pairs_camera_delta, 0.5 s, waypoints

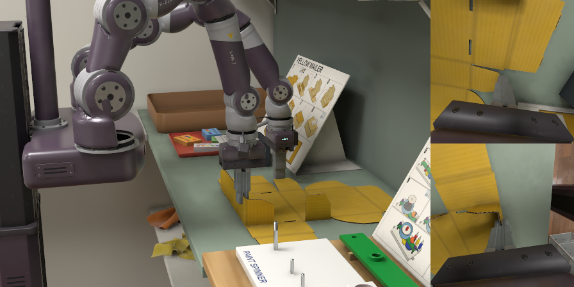R 60 120 1601, 1 97 25, -98 6 -18, 2. L 167 80 1867, 2 96 27, -20 -26 94, 0. Base. Camera 584, -2 -97 -26

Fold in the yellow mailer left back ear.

R: position x=+0 y=+6 z=+1 rotation rx=+0.2 ry=-0.5 rz=-0.2 grip=-2 | L: position x=+7 y=-28 z=-51 rotation rx=-3.3 ry=+0.2 rz=-0.8 | base forward=+0 left=+0 turn_left=+0.0
